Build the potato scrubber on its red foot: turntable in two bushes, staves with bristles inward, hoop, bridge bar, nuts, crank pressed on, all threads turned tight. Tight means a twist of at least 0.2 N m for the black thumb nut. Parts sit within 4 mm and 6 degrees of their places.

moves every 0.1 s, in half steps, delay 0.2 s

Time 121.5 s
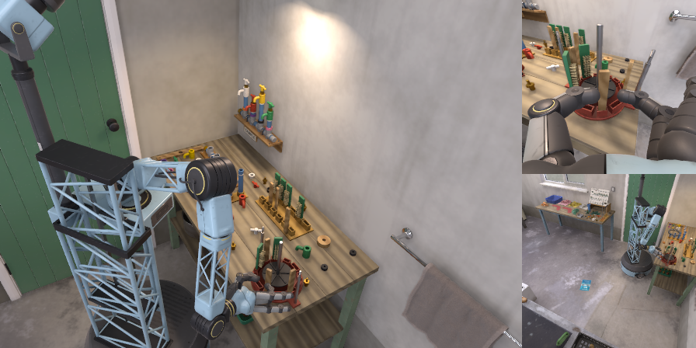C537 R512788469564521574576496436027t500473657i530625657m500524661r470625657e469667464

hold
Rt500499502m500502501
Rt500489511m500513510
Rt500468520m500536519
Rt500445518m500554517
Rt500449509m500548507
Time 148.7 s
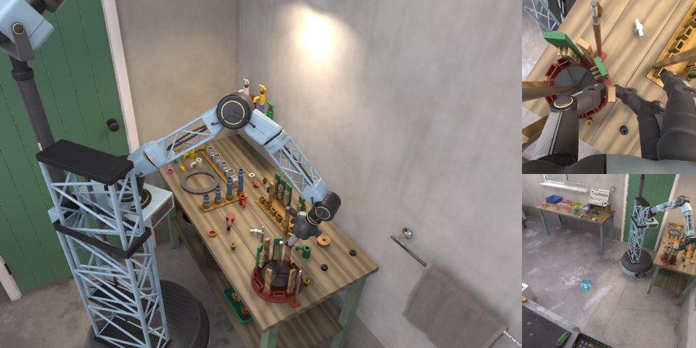C537 R539784518462589524548497588003t500486675i530595676m500513678r470595676e483651540

R500502500
R500506500
R500510500
R500512500
R498512501
R497512499
R499512498
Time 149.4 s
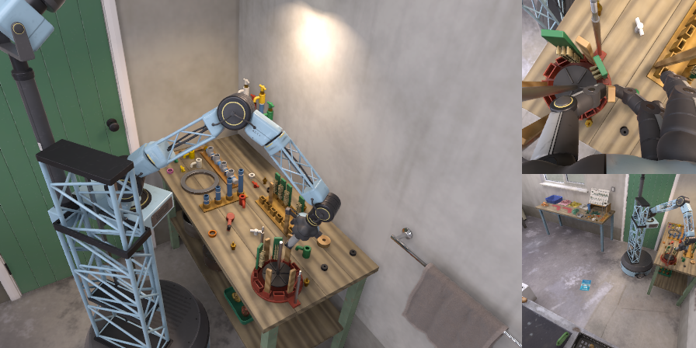C537 R539786518462589524548496588003t500486675i530595676m500513678r470595676e483652540

R499512498
R500512500
R500512500
R499512498
R499510498
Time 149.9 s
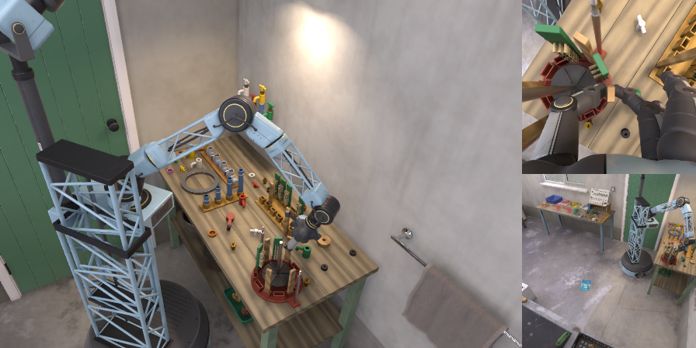C537 R539789518462589524548496588004t500486675i530595676m500513677r470595676e484654539

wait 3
Rt500509496m500485494
Rt500501500m500499500
Rt500499500m500501500
hold
Rt500499499m500500499
Rm500500499
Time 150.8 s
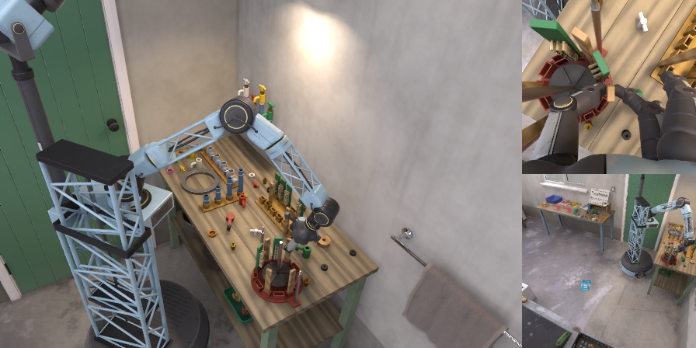C537 R539791518462589524548496588007t500484676i530595676m500515678r470595676e485655539

Rt500495500i500502499m500504500r500502499
Rt500493500i500515492m500507500r500515492
Ri500520489r500517491
Rt500497500i500520488m500503500r500516490
Ri500516489r500516489
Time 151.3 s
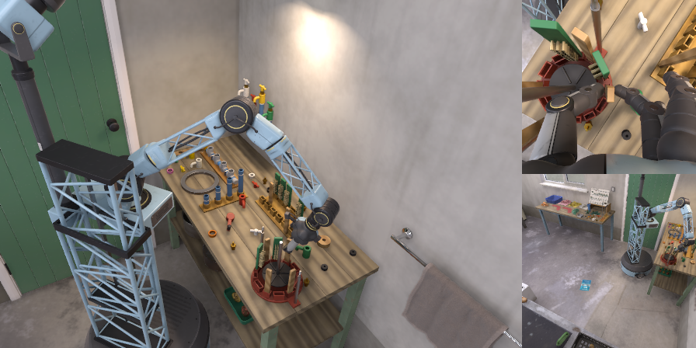C537 R539791518462589524548497588017t500479675i530603673m500519678r470603672e485655539

Ri500510491r500513490
Ri500506494
Ri500505496r500503497
Ri500503497r500504496
hold
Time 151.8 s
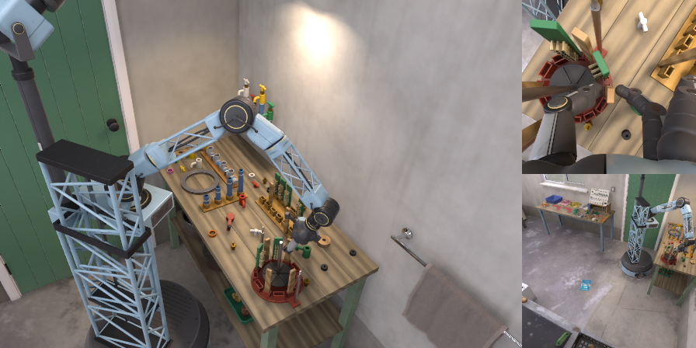C537 R539791518462589524548497588021t500477675i530619662m500521678r470621660e485655539

Ri500505496
Ri500503497r500503497
hold
R500484500i500505496
R500464500i500505496r500503497
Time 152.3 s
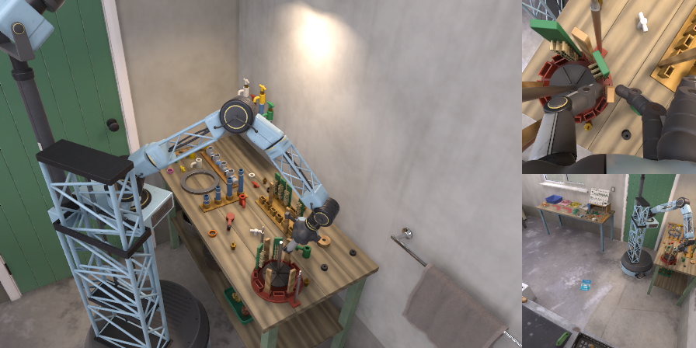C537 R539791518462589524548497588021t500477675i530620661m500521678r470621661e485655539

R500444500i500508493
R498434501i500504496r500503497
R502432511500502500500r500503497
R505436523498506497500r500503497
R513452549497512492500r500506494e469466532
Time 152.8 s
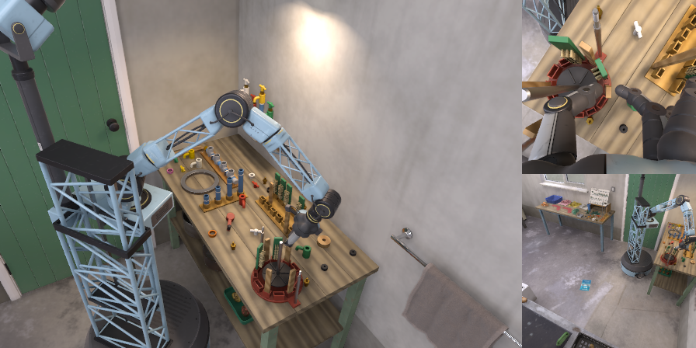C537 R539780518462589524548496588021t500477675i530624657m500521678r470619662e481649539

R519472573494518487500
R523490595490520485500
R526496602489522483500
R528496606489524483500
R528496606489526483500
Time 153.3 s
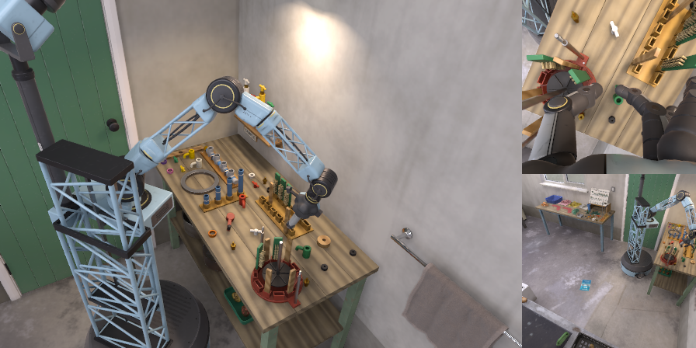C537 R544772534474594524558496581021t500477675i530625657m500521678r470619662e473641548

R528496606487524484500
R526498607486524483500e466492579
R527498609485524484500
R527498609485524484500
R527498604486524485500
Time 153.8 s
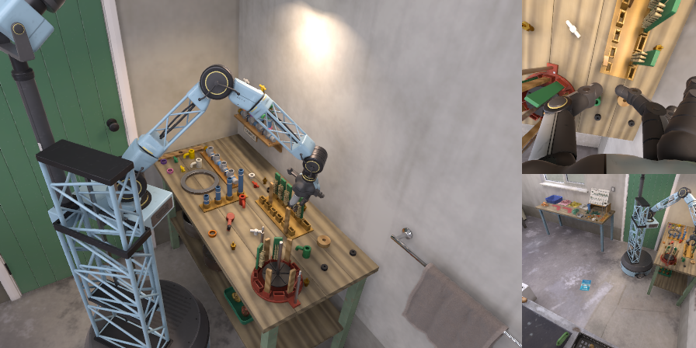C537 R551771561491598517574495567021t500477675i530625657m500521678r470619662e465637564

R525500598487522487500
R521506580488518489500
R516514558490512492500
R509524528
R502532511
